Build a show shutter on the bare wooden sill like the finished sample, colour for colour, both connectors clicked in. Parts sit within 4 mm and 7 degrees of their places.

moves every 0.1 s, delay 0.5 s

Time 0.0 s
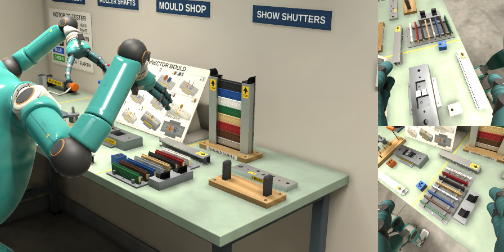C517 R466597622503568573597514482126t500425646i512574647m488574647e432609538 L407600728539568438411510455126t500575645i512426647m488426647e323604768

hold
B500498500
B499494500
B497488500
B496482500
B495477500
B494473500
B493469500
B492466500
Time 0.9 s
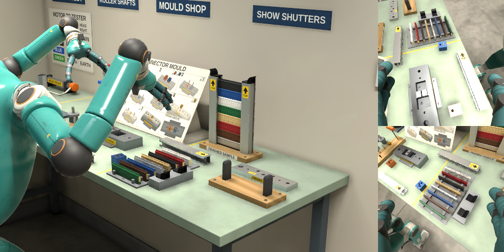C517 R467596621503568573597514482126t500425646i512574647m488574647e432609537 L408600727539568438411510455126t500575645i512426647m488426647e324604767

B492465500
B492465500
B492465500
B492467500
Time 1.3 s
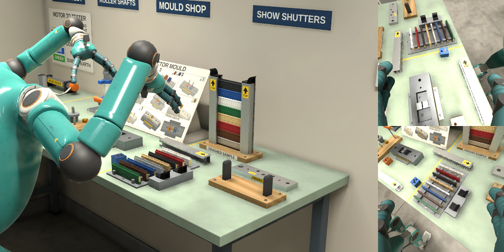C517 R475596611503568573597514482126t500425646i512574647m488574647e441609527 L416600717539568438411510455126t500575645i512426647m488426647e332604757

B493469500
B494473500
B495478500
B496483500
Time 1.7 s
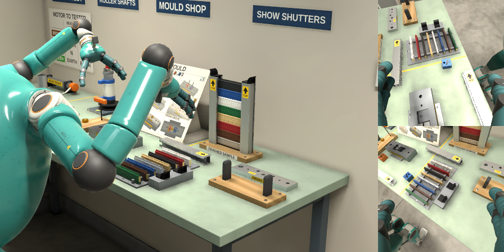C517 R485596599503568573597514482126t500425646i512574647m488574647e451609515 L426600704539568438411510455126t500575645i512426647m488426647e342604745

B498488500
B499494500
hold
hold
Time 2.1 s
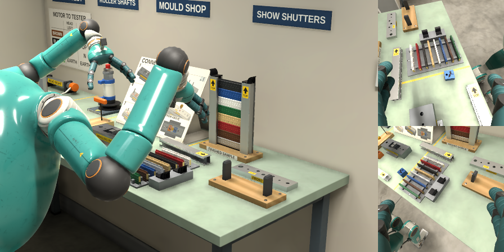C517 R493597590503568573597515482126t500425646i512574647m488574647e457609507 L433600695539568438411510455126t500575645i512426647m488426647e349604737

hold
hold
hold
R500497500 L500497500
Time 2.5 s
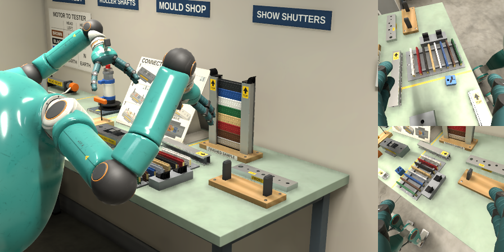C517 R495597586503568573597515482126t500425646i512574647m488574647e461609502 L436600692539568438411510455126t500575645i512426647m488426647e352604732

R499490499e500493500 L499489499e503494497
R499481499501500499500e501485499 L499479499501500499500e504486494
R499474499e502479498 L499472499e503478493
R499473499e504477499 L499472499501500500500e502476493
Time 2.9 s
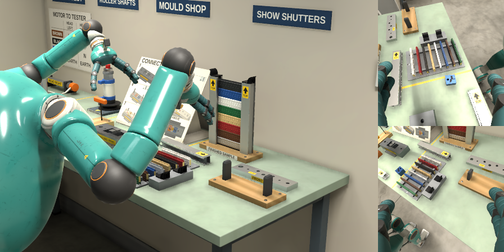C517 R495597587503568573597514482126t500425646i512574647m488574647e461609503 L436600692539568438411510455126t500575645i512426647m488426647e352604733

R500476499500500500500e503480499 L500475499e500476493
R500480500e501482498 L500479499e498478492
R500480500e501481498 L499480500e497478491
R500480500500500500500e502481498 L500481500e496477490
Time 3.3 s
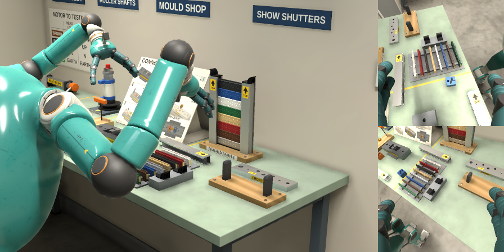C517 R495589586504567574598514483126t500425646i512574647m488574647e461603502 L435591692540568438411512455126t500575645i512426647m488426647e354598731

R500483500e503482498 L501484500e496478489
R501489501499500501500e502485498 L501492502e495483487
R502497503e503491499 L502502503499500501500e497492489
R502502503499500501500e502496501 L502505502498500501500
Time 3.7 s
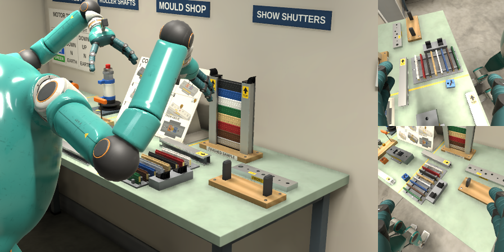C517 R494579586504567574598514483126t500425646i512574647m488574647e463594502 L435581692540568439411512455126t500575645i512426647m488426647e353587727

Re502501501 L501506501e501504500
hold
hold
R500509509499495498500t500502500i500498500m500498500 L494514499501499502500t500497500i500503500m500503500
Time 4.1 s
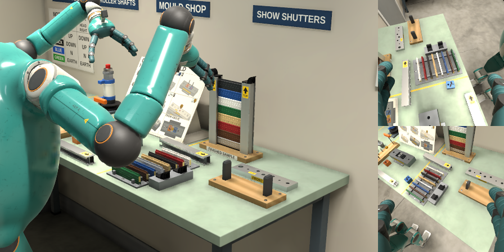C517 R495573586503568574598514483126t500425646i512574647m488574647e464588501 L436576692540568438411512455126t500575645i512426647m488426647e352579722

R501514521499488495500t500511500i500489500m500489500 L489523499503499502500t500489500i500511500m500511500
R501519528498480493500t500512500i500488500m500488500 L484534499505498505500t500488500i500512500m500512500
R502521530499475491500t500510499i500489499m500489499 L480541497507497507500t500490500i500511500m500511500
R502521529500473489500t500507499i500490499m500490499 L477545496509496509500t500493500i500511500m500511500
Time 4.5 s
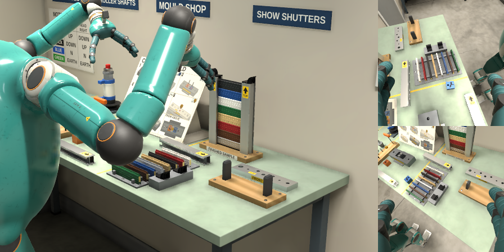C517 R495574587503568573597515483126t500425646i512574647m488574647e464588501 L436578692539567438411510455126t500575645i512426647m488426647e352580722

R502519526502473488500t500506500i500489500m500489500 L477545496510495511500t500494500i500511500m500511500
R502518524503473488500t500506500i500488500m500488500 L478544496511494511500t500494500i500511500m500511500
R502518523503473488500t500506500i500488500m500488500 L478545497512494511500t500494500i500511500m500511500
R502517522504473487500t500508500i500495500m500495500 L477546497512494511500t500493500i500504500m500504500
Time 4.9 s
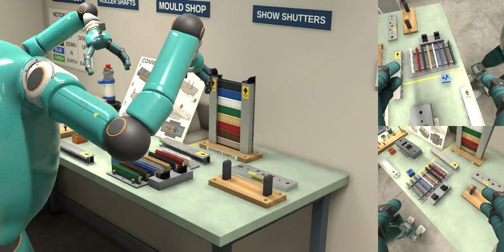C517 R495582598489570571599505510107t500437646i512561647m488561647e470587506 L429592692536574444412507453107t500563646i512439647m488439647e344587723

R502517522506474487500t500508500i500496500m500496500 L477546496512494511500t500492500i500504500m500504500
R501516522506474487500t500509500 L477545496511494510500t500491500i500503500m500503500
R502516521507474487500i500491500m500491500 L477545496511494509500t500499500i500505500m500505500
R502516521507475486500t500499500i500499500m500499500 L478545496510494508500t500485498i500516498m500516498
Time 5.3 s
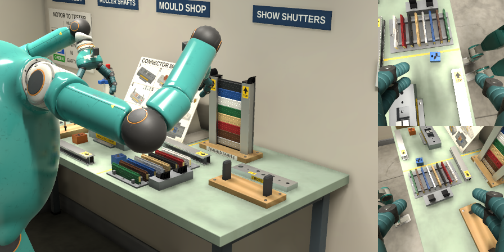C517 R496590607475571566589490544088t500444646i512549647m488549647e476585511 L420610690529586457415502447088t500556646i512450647m488450647e337590724

R501516522508475486500t500499500i500499500m500499500 L479543497510494507500t500498500i500501500m500501500
R501516522508475486500t500501500i500503500m500503500 L484535498508495505500t500498500i500500499m500500499
R501516522508475486500t500503500 L489525498506497504500t500504500i500493500m500493500
R501516522508475486500 L495512499
